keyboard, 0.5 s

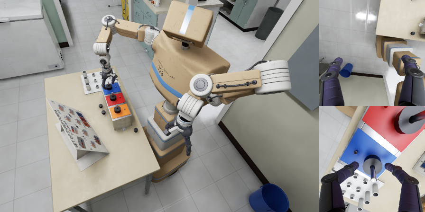R -282 919 910, 0 100 0, -54 0 -84, 57, tips 0 -37 146, 0 36 147. L 143 651 345, 0 100 0, -57 0 82, 126, tips 0 74 146, 0 -74 147. Base. Camera 1093, 8 78 63, 100 -10 0

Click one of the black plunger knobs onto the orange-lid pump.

R> d79 r37 s49 q3 x16 thumb 0 12 -1 index 0 -15 -2
